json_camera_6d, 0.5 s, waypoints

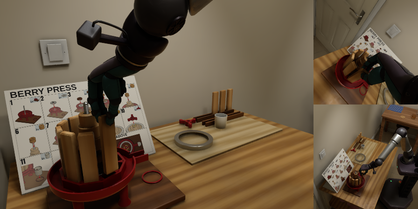R -102 26 450, -6 93 37, -74 -29 60, 7, tips 16 36 124, 23 58 125, 6 57 125, -10 43 56, -22 41 51. Base. Camera 402, -3 -96 -29
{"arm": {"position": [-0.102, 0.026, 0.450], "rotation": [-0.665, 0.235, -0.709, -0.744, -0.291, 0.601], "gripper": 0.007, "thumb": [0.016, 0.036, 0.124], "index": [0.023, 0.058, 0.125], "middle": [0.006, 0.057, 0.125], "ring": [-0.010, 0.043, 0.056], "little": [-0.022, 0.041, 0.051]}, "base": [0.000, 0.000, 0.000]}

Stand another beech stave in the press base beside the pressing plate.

{"arm": {"position": [-0.109, 0.031, 0.458], "rotation": [-0.631, 0.252, -0.734, -0.773, -0.289, 0.565], "gripper": 0.000, "thumb": [0.016, 0.054, 0.117], "index": [0.022, 0.051, 0.122], "middle": [0.005, 0.047, 0.120], "ring": [-0.011, 0.044, 0.055], "little": [-0.021, 0.041, 0.051]}, "base": [0.000, 0.000, 0.000]}
